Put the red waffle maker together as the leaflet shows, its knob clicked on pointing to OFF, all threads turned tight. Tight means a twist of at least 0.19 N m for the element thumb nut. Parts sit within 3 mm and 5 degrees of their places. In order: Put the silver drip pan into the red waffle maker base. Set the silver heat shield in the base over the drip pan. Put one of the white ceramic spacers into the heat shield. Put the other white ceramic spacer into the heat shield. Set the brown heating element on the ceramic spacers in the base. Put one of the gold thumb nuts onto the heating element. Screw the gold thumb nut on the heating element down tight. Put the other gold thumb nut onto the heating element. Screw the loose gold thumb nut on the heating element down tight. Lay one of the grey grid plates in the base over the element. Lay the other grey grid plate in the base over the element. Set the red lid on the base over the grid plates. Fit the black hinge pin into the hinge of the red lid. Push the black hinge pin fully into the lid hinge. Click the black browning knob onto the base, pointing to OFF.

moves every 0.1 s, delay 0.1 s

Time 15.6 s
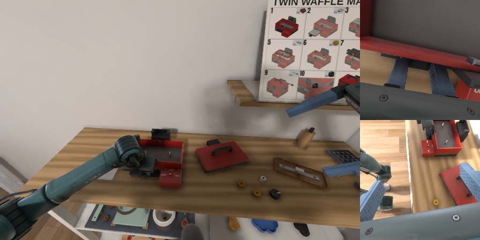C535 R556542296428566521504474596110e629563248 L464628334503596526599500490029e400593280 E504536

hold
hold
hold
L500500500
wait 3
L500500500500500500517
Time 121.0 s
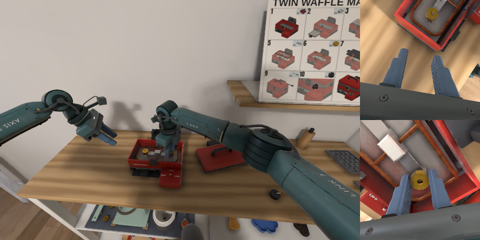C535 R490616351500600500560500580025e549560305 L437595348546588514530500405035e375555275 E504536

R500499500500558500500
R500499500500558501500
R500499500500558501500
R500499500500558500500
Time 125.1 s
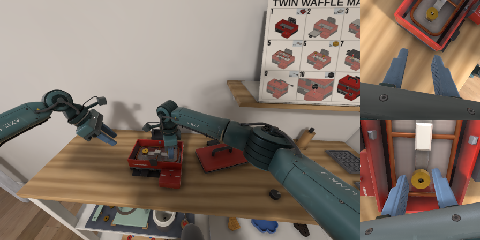C535 R490616351500600500472500596035e550559305 L437595348546588514530500405035e375555275 E504536

R500501500500442500500
R500500500500442500500
R501500500500442500500
R500500500500442499500
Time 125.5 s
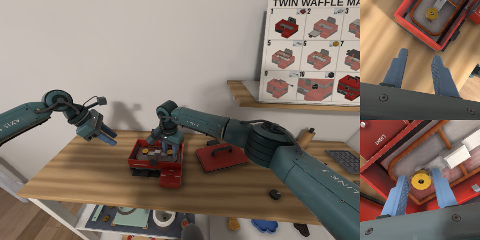C535 R490616351500600500408500539035e550557306 L437595348546588514530500405035e375555275 E504536

R500500500500442499500
R500500500499442500500
R500500500499447500500
R500500500500467500500
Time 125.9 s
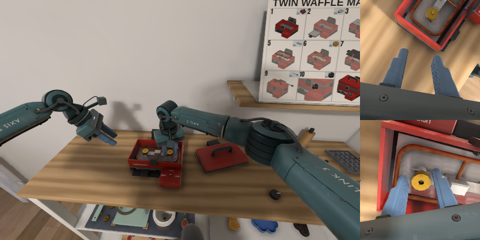C535 R490616351500600499411500455035e550555306 L437595348546588514530500405035e375555275 E504536

R500500500501488500500
hold
hold
R500500500500501500488
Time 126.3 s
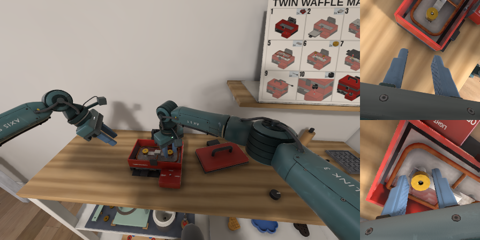C535 R490616351500600500421500438035e550555306 L437595348546588514530500405035e375555275 E504536

hold
hold
hold
R500500500500504500500
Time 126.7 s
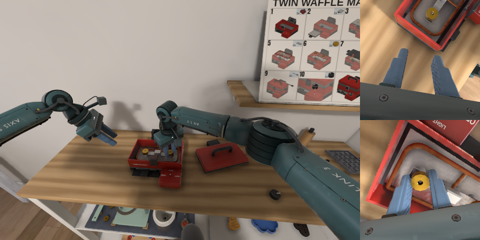C535 R490616351500600500421500439025e550555306 L437595348546588515530500405035e375555275 E504536

R500500501500524500500e499504499
R500500501500546500500
R500499501500556500500
R500499501500558500500
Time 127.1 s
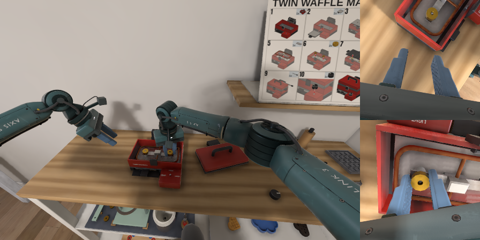C535 R490616351501600500402501480025e549556306 L437595349546588515530500405035e375555275 E504536

R500499501500558501500
R500499501500558501500
R501499501500558500500
R501499501500558500500
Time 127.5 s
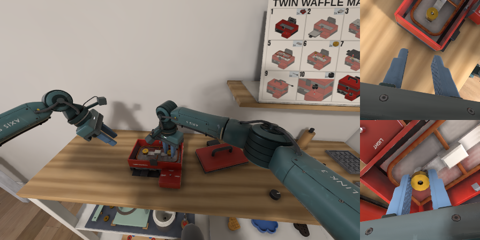C535 R490616351500600499422500563025e549557306 L437595348546588514530500405035e375555275 E504536

R501499501500558500500
R502499501500558500500e501505499
R502499501500558500500
R502499500500558500500
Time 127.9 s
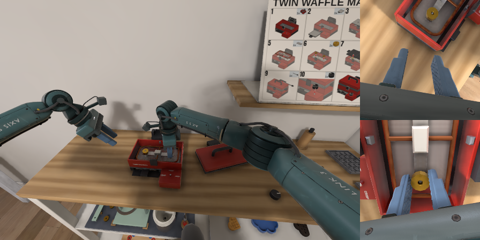C535 R490616351500600499498501600025e549558305 L437595348546588514530500405035e375555274 E504536

R502499500500558500500
R502499500500558500500
R501499499500558500500
R501499499500558500500e499508498
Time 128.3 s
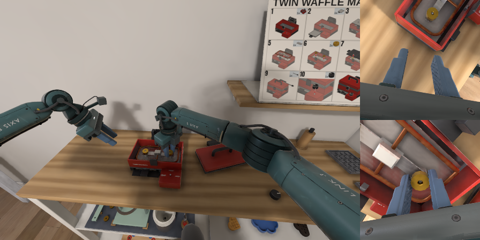C535 R490616351499600500576500565025e549560305 L437595348546588514530500405035e375555274 E504536

R501499499500558500500
R501499499499558500500
R500499499499558500500
R500499499500558500500
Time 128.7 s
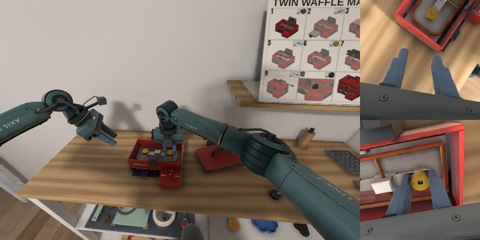C535 R490616351500600500599500484025e549563304 L437595348546588514530500405035e375555274 E504536

R500499499500558501500
R499499499500557501500
R499499499500557500500
R499499500500558501500
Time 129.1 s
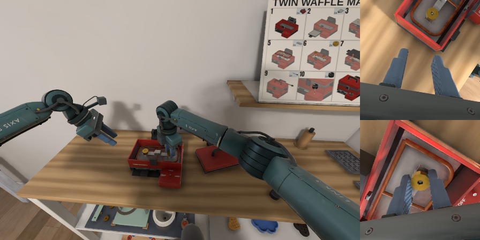C535 R490617351501600500551500414025e548565304 L437595348546588514530500405035e375555275 E504536

R499498500500558501500
R499498500500554501500
R498498501500533501500
R498498501500512500500
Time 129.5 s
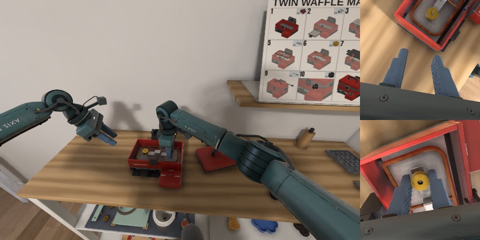C535 R490617351501600499473500404025e547567303 L437595348546588514530500405035e375555275 E504536

Re497503498
hold
R499498501501499501500
hold
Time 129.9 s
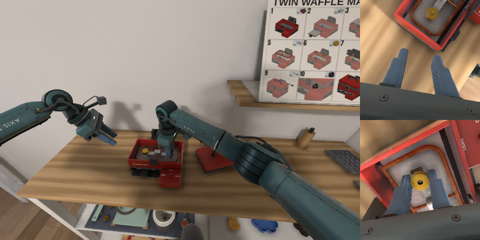C535 R490616351502600499468500405025e546568302 L437595348546588514530500405035e375555275 E504536

hold
R498498501501499500510
hold
hold
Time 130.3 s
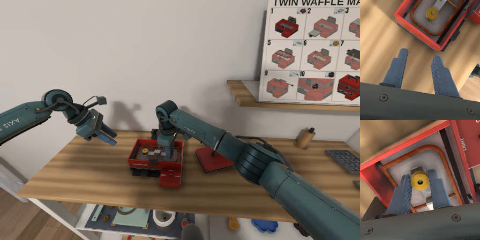C535 R490616351501600500469500405030e546568302 L437595348546588515530500405035e375555275 E504536

hold
R501501500500496500500
R501501500499476500500
R501500500499454500500
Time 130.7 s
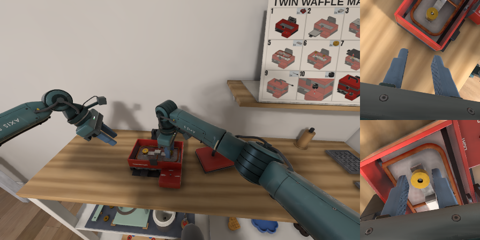C535 R490616351501600500476500403035e546568302 L437595348546588515530500405035e375555275 E504536

R501500500500444500500
R501500499501442500500
R500500499500442500500
R500500500500442499500
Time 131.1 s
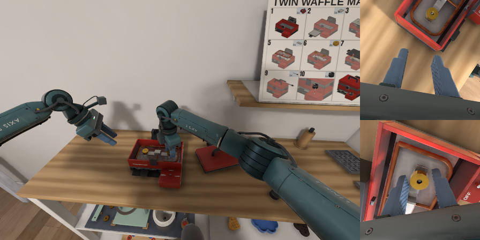C535 R490616351500600500556500417035e548566303 L437595348546588514530500405035e375555275 E504536

R500500500500442499500
R500500500500443500500
R500500500500443500500
R500500500500442500500
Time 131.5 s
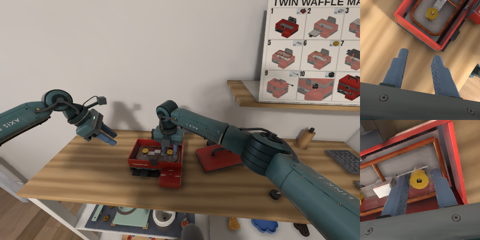C535 R490616351500600500599500489035e549563304 L437595348546588514530500405035e375555275 E504536

R500500500500442500500
R500500500500442499500
R500500500500442499500
R500500500500442500500
